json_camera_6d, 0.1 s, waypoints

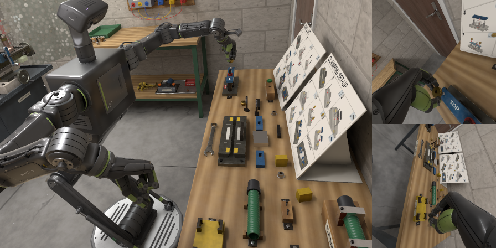R -90 178 671, 37 90 23, 69 -43 59, 0, tips 14 37 123, 19 48 125, 6 44 68, -10 41 60, -22 40 55. L 233 -342 1525, 11 83 54, -52 51 -69, 22, tips 15 -28 124, 25 -65 125, 7 -64 125, -10 -42 56, -22 -42 51. Base. Camera 703, -12 -83 -54
{"right": {"position": [-0.090, 0.178, 0.671], "rotation": [-0.626, 0.065, 0.777, 0.685, -0.430, 0.588], "gripper": 0.000, "thumb": [0.014, 0.037, 0.123], "index": [0.019, 0.048, 0.125], "middle": [0.006, 0.044, 0.068], "ring": [-0.010, 0.041, 0.060], "little": [-0.022, 0.040, 0.055]}, "left": {"position": [0.233, -0.342, 1.525], "rotation": [0.849, 0.203, -0.488, -0.517, 0.511, -0.686], "gripper": 0.022, "thumb": [0.015, -0.028, 0.124], "index": [0.025, -0.065, 0.125], "middle": [0.007, -0.064, 0.125], "ring": [-0.010, -0.042, 0.056], "little": [-0.022, -0.042, 0.051]}, "base": [0.000, 0.000, 0.000]}

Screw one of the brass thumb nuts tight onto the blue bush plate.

{"right": {"position": [-0.090, 0.178, 0.671], "rotation": [-0.626, 0.064, 0.777, 0.685, -0.431, 0.587], "gripper": 0.000, "thumb": [0.015, 0.040, 0.123], "index": [0.018, 0.050, 0.125], "middle": [0.006, 0.044, 0.068], "ring": [-0.010, 0.042, 0.061], "little": [-0.021, 0.040, 0.055]}, "left": {"position": [0.236, -0.333, 1.536], "rotation": [0.851, 0.199, -0.485, -0.512, 0.517, -0.686], "gripper": 0.007, "thumb": [0.017, -0.043, 0.120], "index": [0.023, -0.055, 0.122], "middle": [0.006, -0.057, 0.122], "ring": [-0.011, -0.043, 0.056], "little": [-0.021, -0.041, 0.051]}, "base": [-0.001, -0.001, 0.000]}
